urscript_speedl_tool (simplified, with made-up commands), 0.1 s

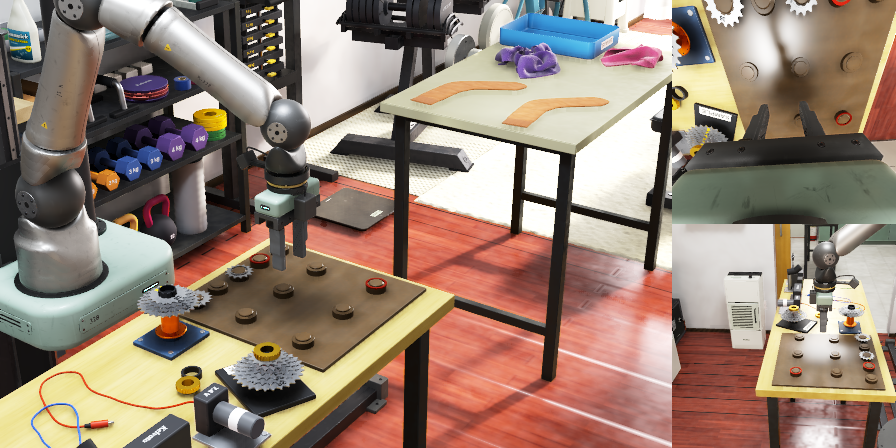R -84 800 1542, 0 100 0, 57 0 82, 44. Camera 900, -1 43 90, 100 1 0

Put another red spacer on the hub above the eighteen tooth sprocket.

speedl(in_tool([-0.109, 0.181, 0.068, 0.00, 0.00, 0.00]), a=5)
rq_move(154)
